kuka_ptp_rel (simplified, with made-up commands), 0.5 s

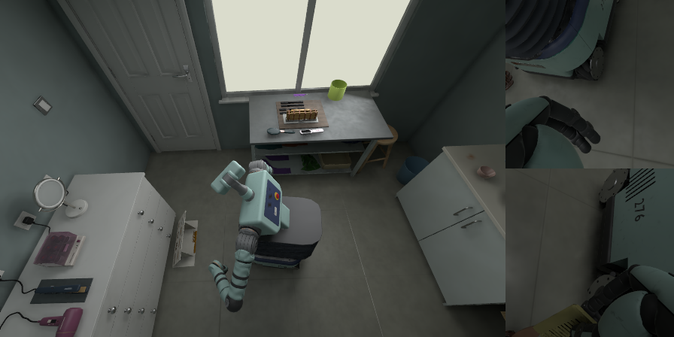R joints 12 35 -40 68 66 -44 -129, 197 -292 156, 33 -6 -94, -77 55 -31, 0, tips 13 33 105, 18 44 105, 4 46 105. L joints 25 66 -43 110 -149 70 84, 362 343 350, 25 43 -87, 47 73 50, 30, tips 13 -18 104, 18 -60 105, 3 -61 105. Torso joints 7. Base. Camera 58 531 1996, 10 -56 -82, -99 -12 -4

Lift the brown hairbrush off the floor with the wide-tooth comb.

R: PTP_REL {A1 -1.37, A2 -0.68, A3 0.33, A4 1.00, A5 -5.14, A6 2.26, A7 2.04}
L: GRIP(30.7)
